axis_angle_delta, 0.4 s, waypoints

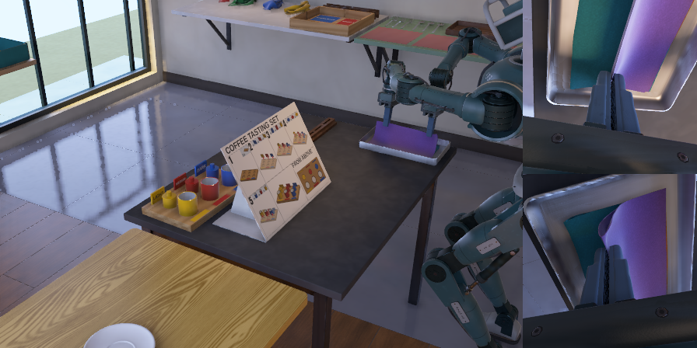R 319 -82 74, -1 16 -99, 0 99 16, 2. L 491 -89 74, 0 18 -98, 0 98 18, 2. Base. Camera -245 2008 1007, 47 -75 -47, -85 -53 0

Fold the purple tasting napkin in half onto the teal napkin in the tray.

right position: -0.1 -1.4 -2.9; rotation: 1.00 -0.07 0.05 1.6; gripper: 0.5
left position: 0.0 -1.4 -2.8; rotation: 0.99 -0.16 0.04 1.3; gripper: 0.5
base: 0.0 0.0 0.0
